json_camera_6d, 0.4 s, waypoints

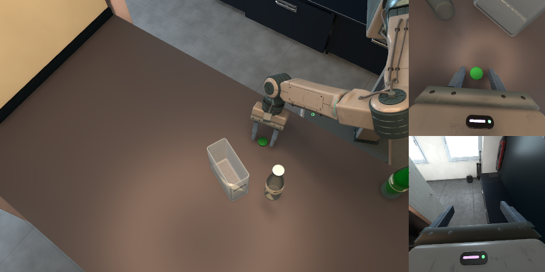R 432 -1180 1299, -67 -31 68, 61 -75 26, 110. L 198 10 1264, -12 78 62, -90 -35 26, 54. Camera 2237, -8 -44 -89
{"right": {"position": [0.432, -1.180, 1.299], "rotation": [-0.427, -0.587, -0.687, 0.610, -0.749, 0.261], "gripper": 0.110}, "left": {"position": [0.198, 0.010, 1.264], "rotation": [-0.419, 0.524, -0.742, -0.899, -0.350, 0.262], "gripper": 0.054}}

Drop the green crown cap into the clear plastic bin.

{"right": {"position": [0.432, -1.181, 1.300], "rotation": [-0.426, -0.587, -0.688, 0.610, -0.748, 0.261], "gripper": 0.110}, "left": {"position": [0.201, 0.018, 1.280], "rotation": [-0.419, 0.523, -0.742, -0.900, -0.350, 0.262], "gripper": 0.054}}
